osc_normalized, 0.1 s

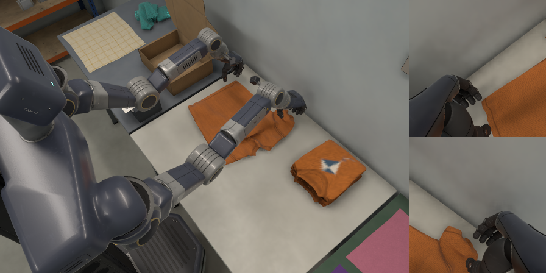R 737 -61 67, 3 0 -100, 100 1 3, 36, tips 15 22 124, 21 72 125, 4 73 125, -13 73 122, -28 75 110. L 697 215 65, -16 0 -99, -99 0 16, 45, tips 15 -17 124, 21 -77 125, 4 -77 125, -13 -77 122, -28 -79 110. Base. Camera 117 -515 1046, 27 48 -83, 80 -60 -8

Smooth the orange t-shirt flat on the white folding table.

[-0.020, 0.000, 0.012, 0.006, 0.001, -0.007, -0.12, 0.000, -0.049, 0.000, 0.000, 0.047, 0.000, 0.000, 0.047, 0.000, 0.000, 0.047, 0.000, 0.000, 0.046, -0.003, -0.011, 0.000, 0.012, 0.006, -0.006, 0.000, -0.31, 0.000, 0.049, 0.000, 0.000, -0.050, 0.000, 0.000, -0.050, 0.000, 0.000, -0.049, 0.000, 0.000, -0.046, -0.006, 0.000, 0.000, 0.000]
